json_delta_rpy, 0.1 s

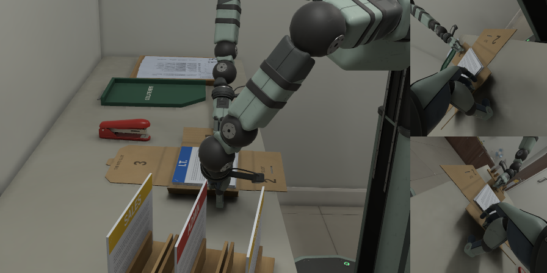R 377 -83 7, 3 13 -99, 15 98 14, 30, tips 13 10 91, 13 68 92, 5 37 63, -9 34 56. L 422 247 7, -1 -14 -99, 13 98 -13, 30, tips 12 -10 91, 13 -68 91, 5 -37 63, -8 -34 56. Base. Camera 553 1270 579, -8 -92 -38, -100 8 3

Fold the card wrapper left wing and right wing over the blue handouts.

{"right": {"position": {"x": 1.5, "y": 11.1, "z": 0.7}, "rotation": {"roll": 1.0, "pitch": -0.3, "yaw": 0.0}}, "left": {"position": {"x": -1.6, "y": -10.9, "z": 0.6}, "rotation": {"roll": -0.8, "pitch": 0.1, "yaw": 0.0}, "grip": 0.36}}
